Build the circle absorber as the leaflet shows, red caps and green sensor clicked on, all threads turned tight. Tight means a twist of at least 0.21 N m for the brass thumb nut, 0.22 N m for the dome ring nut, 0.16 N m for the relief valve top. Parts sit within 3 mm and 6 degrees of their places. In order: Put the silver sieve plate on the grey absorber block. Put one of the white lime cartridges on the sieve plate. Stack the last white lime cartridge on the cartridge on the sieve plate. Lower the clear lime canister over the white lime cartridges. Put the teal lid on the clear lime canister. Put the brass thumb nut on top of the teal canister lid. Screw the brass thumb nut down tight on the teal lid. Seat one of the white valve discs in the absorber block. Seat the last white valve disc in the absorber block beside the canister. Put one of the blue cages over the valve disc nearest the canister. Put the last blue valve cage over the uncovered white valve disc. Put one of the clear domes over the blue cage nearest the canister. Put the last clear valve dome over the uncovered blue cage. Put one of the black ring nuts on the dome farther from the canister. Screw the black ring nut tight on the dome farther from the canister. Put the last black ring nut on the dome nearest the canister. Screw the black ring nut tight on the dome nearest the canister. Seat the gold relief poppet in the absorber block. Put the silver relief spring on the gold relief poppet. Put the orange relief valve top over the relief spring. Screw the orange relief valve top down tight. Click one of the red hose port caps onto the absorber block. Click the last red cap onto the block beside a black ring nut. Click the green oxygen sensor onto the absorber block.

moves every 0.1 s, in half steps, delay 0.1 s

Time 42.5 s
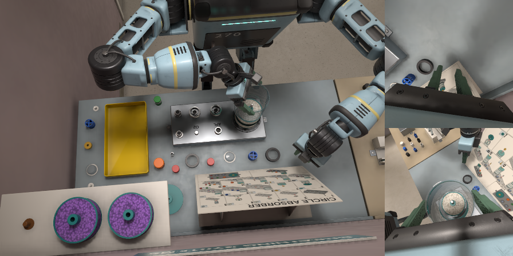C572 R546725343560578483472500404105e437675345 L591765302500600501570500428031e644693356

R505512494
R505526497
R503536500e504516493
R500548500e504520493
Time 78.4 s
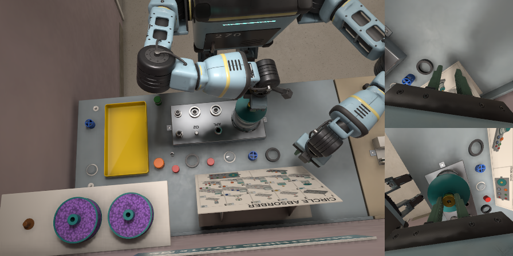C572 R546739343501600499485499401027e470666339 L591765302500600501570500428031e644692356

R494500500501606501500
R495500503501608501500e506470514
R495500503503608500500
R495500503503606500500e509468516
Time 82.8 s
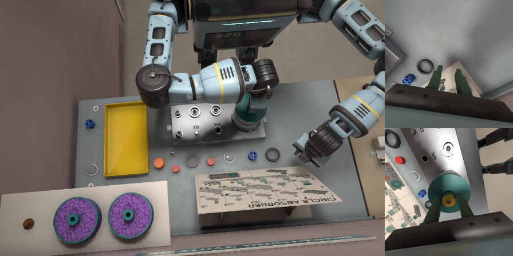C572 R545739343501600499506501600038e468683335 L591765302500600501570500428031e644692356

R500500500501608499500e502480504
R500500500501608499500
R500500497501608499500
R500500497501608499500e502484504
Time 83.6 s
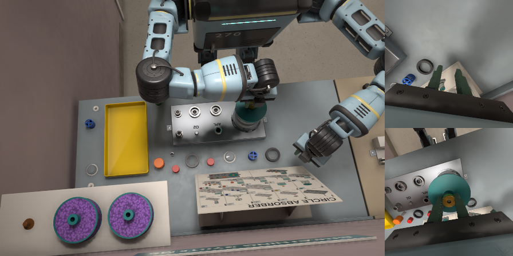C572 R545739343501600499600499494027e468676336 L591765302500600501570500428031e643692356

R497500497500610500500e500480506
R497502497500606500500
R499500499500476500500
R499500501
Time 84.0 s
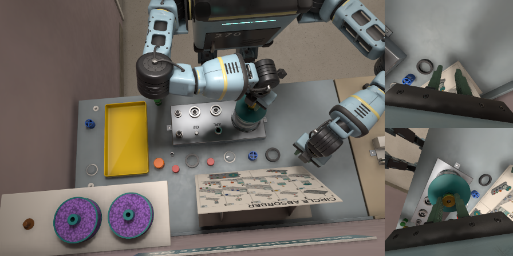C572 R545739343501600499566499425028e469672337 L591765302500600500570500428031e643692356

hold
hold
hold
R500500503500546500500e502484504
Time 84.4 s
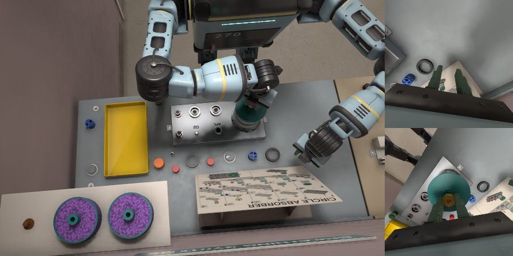C572 R545739343502600500585499447027e468675337 L591765302500600501570500428031e643692356

R500500503500592500500
R500500503501608499500
R500500500500496500500e500500500 L500500500
hold
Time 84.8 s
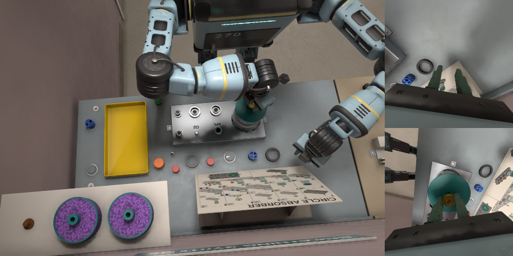C572 R545739343502600499546499411027e469672337 L591765302500600501570500428031e644692356

hold
hold
hold
R500500500500540500500
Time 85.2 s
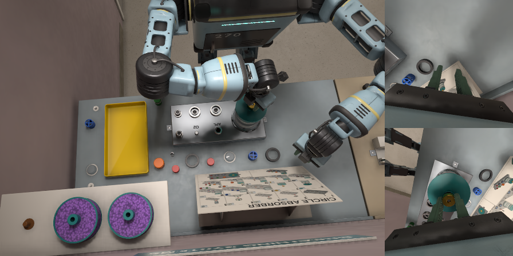C572 R545739343501600499564499423027e469672337 L591765302500600501570500428031e644692356

R500500500500582500500
R500500500500598500500e502478507
R500500500500476500500
hold
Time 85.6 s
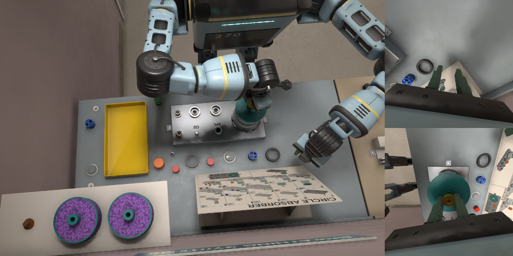C572 R545739343501600499522499402027e469670338 L591765302500600501570500428031e644692356

hold
hold
hold
R500500500500450500500
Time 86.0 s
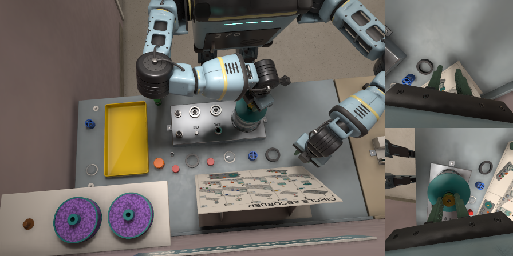C572 R545739343501600500547499412027e469672337 L591765302500600501570500428031e644692356

R500500500499404501500e498512496
R500500500499390501500
R500500500499390501500
R500500500499388501500e497520495
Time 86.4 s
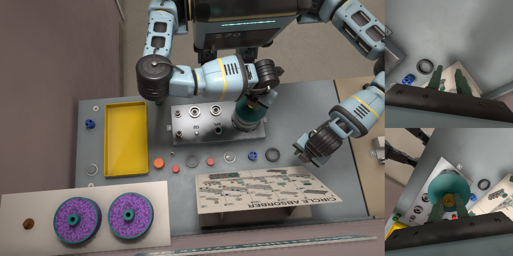C572 R545739343501600500587499450027e469675336 L591765302500600501570500428031e644693356

R500500500500388500500
R500500500499390501500e500512497
R500500500497390500500
R500500500500390500500
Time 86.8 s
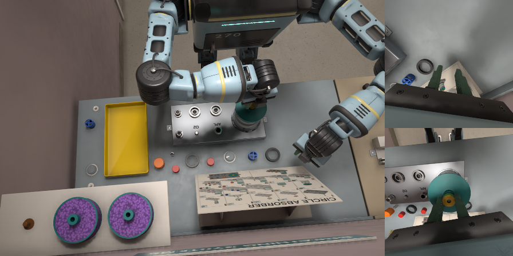C572 R545739343501600500595499532027e468679335 L591765302500600501570500428031e644692356

R500500500499390501500e500514497
R500500500497390500500
R500500500499398501515
R500500500499436501500e501504499
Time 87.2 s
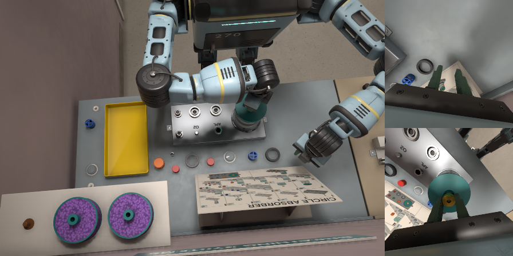C572 R545739343501600500539500592027e468683335 L591765302500600501570500428031e644692356

hold
hold
R500498500500506500500
R500500500500534500500
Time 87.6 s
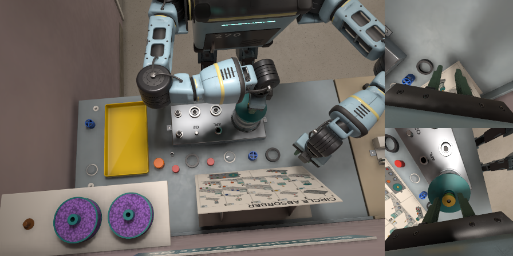C572 R545739343501600499512501599042e468683335 L591765302500600501570500428031e644693356

R500500500501566499500
R500500500501580499500e500486503
R500500500500582500500
R501500499500582500500
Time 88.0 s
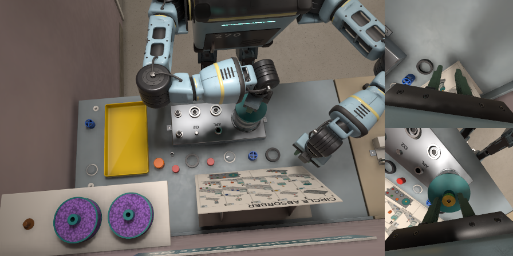C572 R545739343501600500551500586042e468682335 L591765302500600501570500428031e644693356

R500502500500576500500
R500508500500548500500
R500514500e500500500
R500514500500502500500
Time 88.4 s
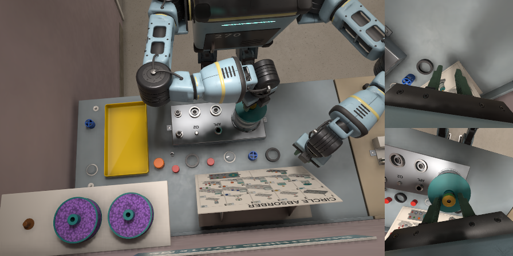C572 R545740343501600499587499549042e468681335 L591765302500600501570500428031e644693356

R500510500
hold
hold
R500500500500500500487
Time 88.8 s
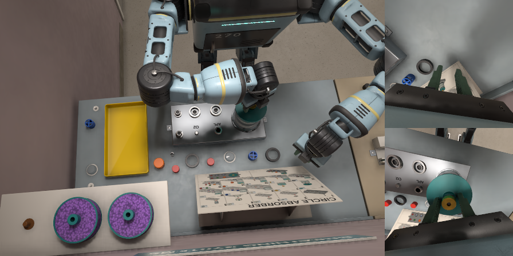C572 R545742343501600499587499548042e468681335 L591765302500600501570500428031e644693356

hold
hold
hold
hold
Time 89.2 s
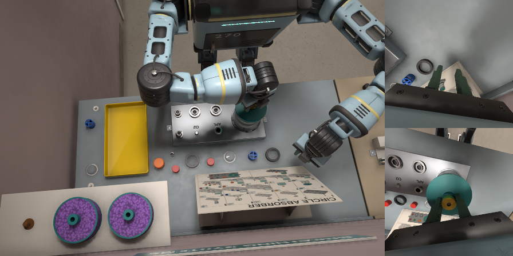C572 R545742343501600499587500548031e468681335 L591765302500600501570500428031e644692356

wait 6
R497498500
R497500500
hold
hold
hold
R499502499
hold
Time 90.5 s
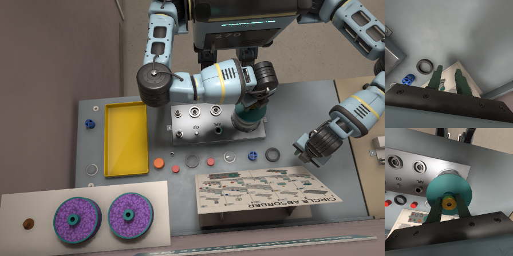C572 R545742343501600499587499548031e468681335 L591765302500600501570500428031e644692356

hold
R499504501
hold
hold
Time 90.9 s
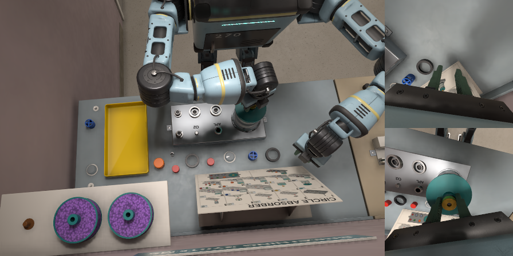C572 R545743343501600499587500548031e468682335 L591765302500600501570500428031e644692356

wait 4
R499500499500500500508
hold
hold
hold
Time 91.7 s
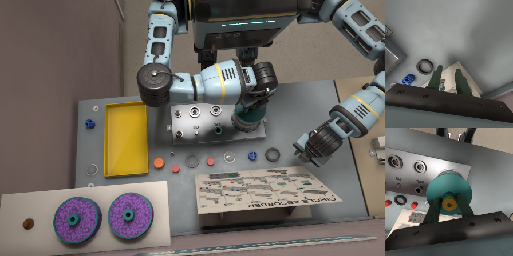C572 R545743343501600499588500548039e468682335 L591765302500600501570500428031e644693356

R501496501
R501490501
R501484501
R500482500
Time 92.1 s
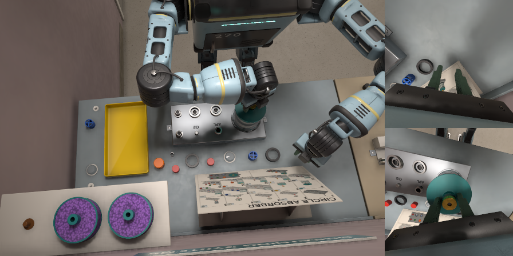C572 R545742343501600499588500548039e468681335 L591765302500600501570500428031e644692356

R500486500
hold
hold
hold
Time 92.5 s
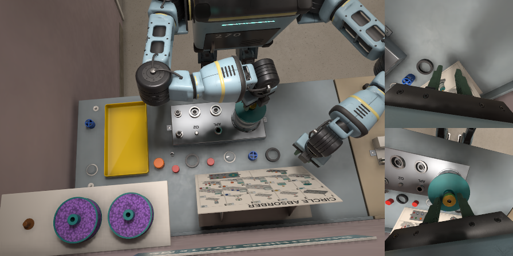C572 R545739343501600499587500548039e468680335 L591765302500600501570500428031e644692356

R500500500500544500482e503488503
R500500500500588500500
R500500500501602499500
R499500499501604499500e499484504
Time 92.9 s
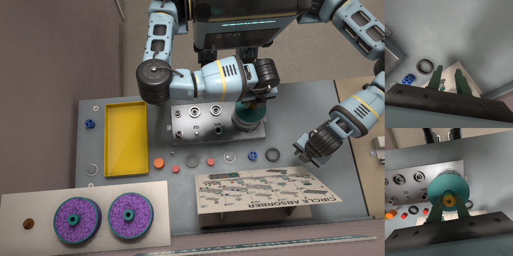C572 R545739343501600499600499508029e468678336 L591765302500600501570500428031e644693356

R499500499500604500500
R499500499500604500492e505476507
R499500499500604500500
R497500500500604500500
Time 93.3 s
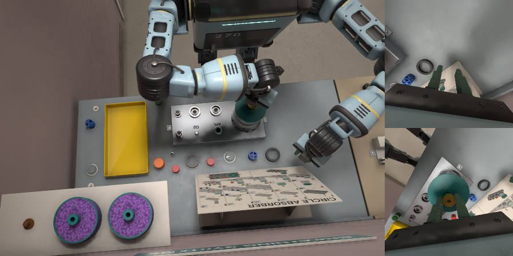C572 R545739343501600500576499435028e469674337 L591765302500600501570500428031e644692356

R497500500500604500500e502478507
R497500500500604500500
R497500500500604500500e500474508
R497500500500604500500
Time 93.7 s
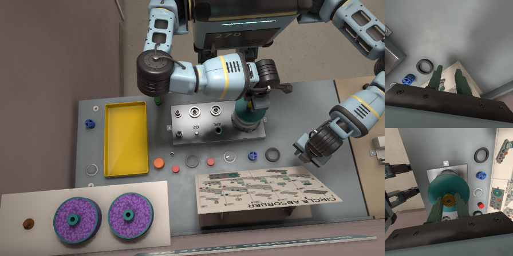C572 R546739343501600499507499400028e469670338 L591765302500600501570500428031e644692356

R496500502500604500500e506476508
R496502502500604500500e506474511
R496502502501604501500e509468514
R496502502503604500500
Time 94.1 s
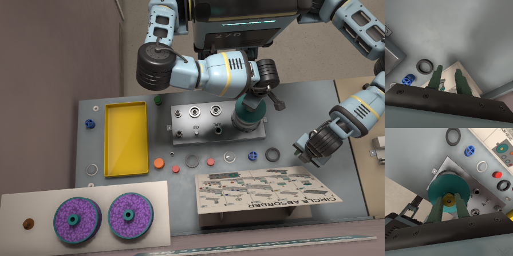C572 R545739343501600499434500425028e470665340 L591765302500600501570500428031e644692356

R497502503501604499500
R497502503500604500500e509472514
R497502503500604500500
R497502503501604499500e511468518
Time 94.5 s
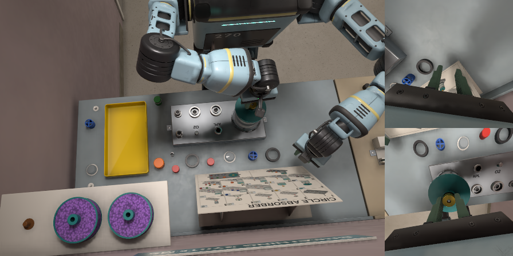C572 R545739343501600499400501495028e472658343 L591765302500600501570500428031e644692356

R497502503501604499500
R497502503500604500500e515466522
R497502503500604500500
R497502503500588500510
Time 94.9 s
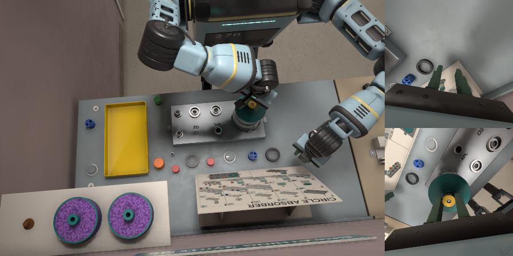C572 R545739343501600499426501567028e475652347 L591765302500600501570500428031e644692356

R499502501500514500500e503492505
R500500500500434500500
R500500500500398500500
R500500500500392500500e483532480
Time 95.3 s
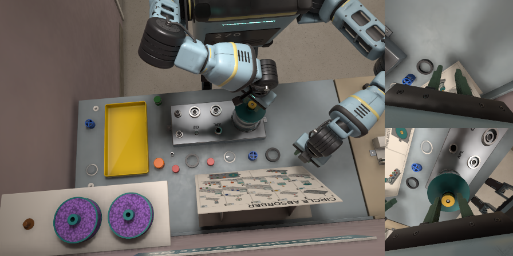C572 R545739343501600500421501561038e476651348 L591765302500600501570500428031e644692356

R500500500500392500500
R500500500499392501500
R500500500499392501500e492528485
R500500500500394500500
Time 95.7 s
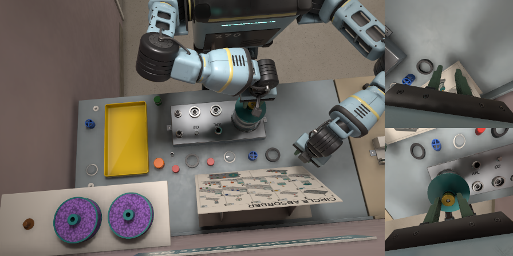C572 R545739343501600499401501484038e472658343 L591765302500600501570500428031e644693356

R501500499500394500500e492526488
R500502500500392503500
R500500500499392501500
R501500501500392500500e492524491
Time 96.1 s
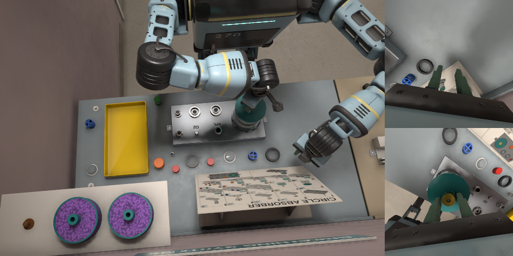C572 R545739343501600499445500417038e471664340 L591765302500600501570500428031e644692356

R500500500500392500500
R500500500499392501500
R500502500499392501500e498520493
R500500500501392501500
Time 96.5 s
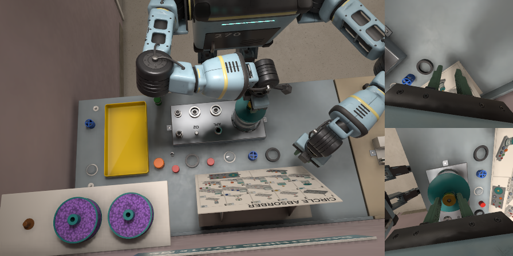C572 R545739343501600499523499403038e469670338 L591765302500600501570500428031e643692356

R500498500501392501500
R500500500499392501500e497518495
R500502500499392501500
R501500501500392500500e498516496
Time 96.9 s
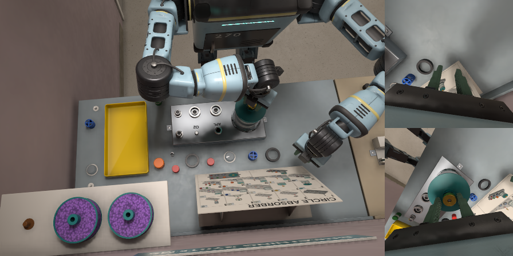C572 R545739343500600499587499451038e469675336 L591765302500600501570500428031e644692356

R500500500500394500500
R500500500500394500500
R500500500500392500500e500514497
R501500499499392501500
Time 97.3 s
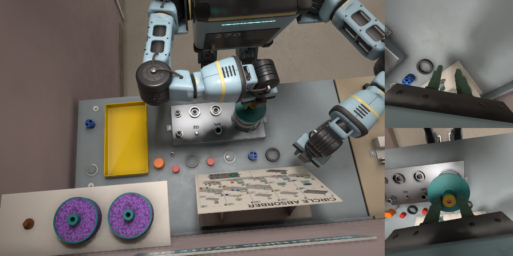C572 R545739343501600500595499530038e468679335 L591765302500600501570500428031e644692356

R500500500499392501500
R500502500500392500500e500514497
R500500500500392500500
R500500500500400500500
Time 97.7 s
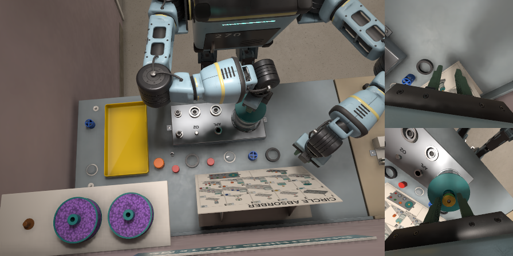C572 R545740343501600499543500590038e468682335 L591765302500600501570500428031e644692356

R500500500500438500500
R500500500500478500500
hold
R500500500
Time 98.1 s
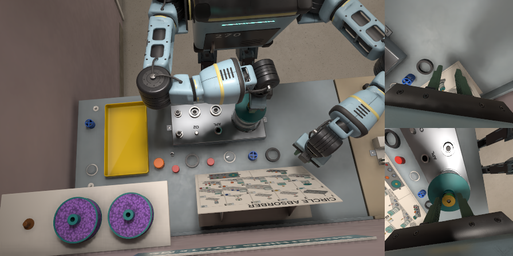C572 R545739343501600499505501600038e468685334 L591765302500600501570500428031e644692356

R500500500500508500483
R500500500500546500500e499490501
R500500500500586500500
R500500500500604500500e500482503
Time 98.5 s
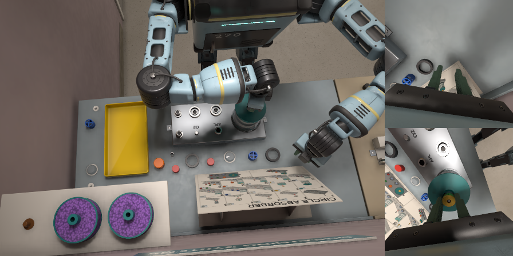C572 R545739343501600499529500596028e468684335 L591765302500600501570500428031e644692356

R500500500501608499500
R500500500501608499492e500486503
R500500500500608500500
R500500500500608500500e502482504
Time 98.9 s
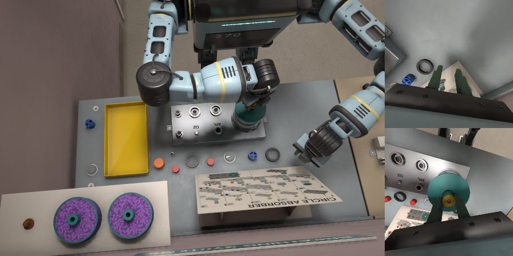C572 R545739343501600499590500544028e468680335 L591765302500600501570500428031e644693356

R500500500500608500500
R500500500500608500500e502482504
R497500500501608499500
R497500500500608497500e497480506
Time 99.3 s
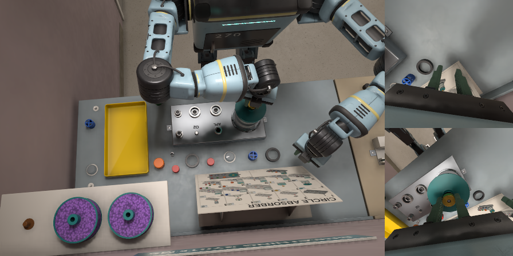C572 R545739343500600500593499464028e469677336 L591765302500600501570500428031e644692356

R497500500500608500500
R499500501500608500500e502476507
R499500501500608500500
R499500501500608500504e503474508
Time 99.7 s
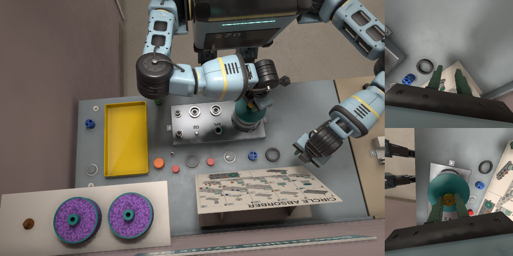C572 R545740343501600499537499407027e469672337 L591765302500600501570500428031e644692356

R499500501500608500500
R499500501500608500500e506476508
R499500501501608499500
R499500501501608499500e506474511
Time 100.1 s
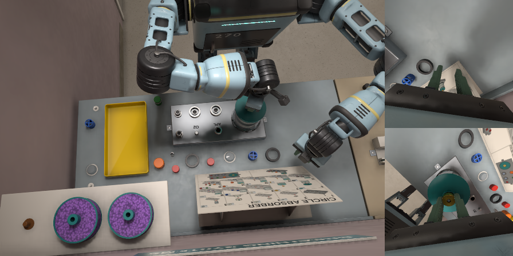C572 R545740343500600499457500409027e470667339 L591765302500600501570500428031e644692356

R499500501500608500500
R499502501500608500500e508472512
R499502501499608499500
R497502500499608499500e508470515
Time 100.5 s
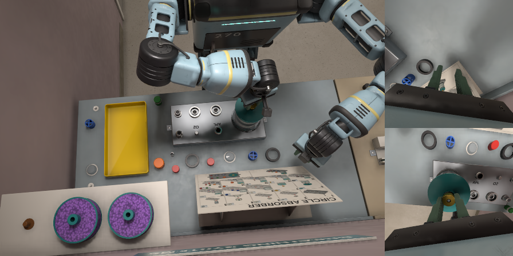C572 R545740343500600499405500470027e472661341 L591765302500600501570500428031e643692356

R497502500501608499500
R497502500501608499500e512468519
R497502500500608500500
R497502500500608500500
